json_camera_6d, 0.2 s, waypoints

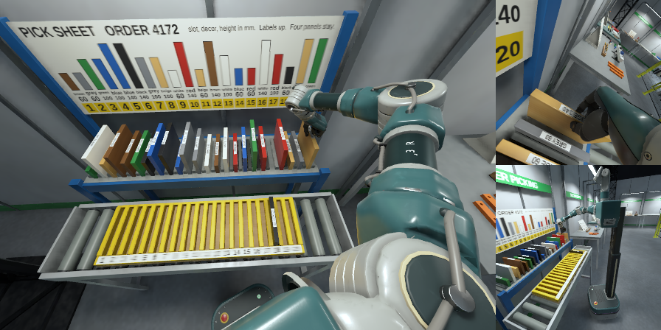R 275 -137 794, -1 53 85, 100 -3 3, 2, tips 15 35 124, 16 61 125, 7 43 71, -10 40 63, -21 39 57. Base. Head -26 52. Camera 1578, 0 -61 -79
{"arm": {"position": [0.275, -0.137, 0.794], "rotation": [-0.044, -0.849, 0.527, 0.999, -0.032, 0.032], "gripper": 0.002, "thumb": [0.015, 0.035, 0.124], "index": [0.016, 0.061, 0.125], "middle": [0.007, 0.043, 0.071], "ring": [-0.010, 0.040, 0.063], "little": [-0.021, 0.039, 0.057]}, "base": [0.000, 0.000, 0.000], "head": [-0.455, 0.909]}

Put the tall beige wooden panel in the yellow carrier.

{"arm": {"position": [0.275, -0.145, 0.771], "rotation": [-0.045, -0.849, 0.526, 0.999, -0.032, 0.033], "gripper": 0.000, "thumb": [0.020, 0.072, 0.105], "index": [0.023, 0.025, 0.105], "middle": [0.007, 0.043, 0.068], "ring": [-0.010, 0.040, 0.060], "little": [-0.020, 0.040, 0.054]}, "base": [0.000, 0.000, 0.000], "head": [-0.452, 0.907]}
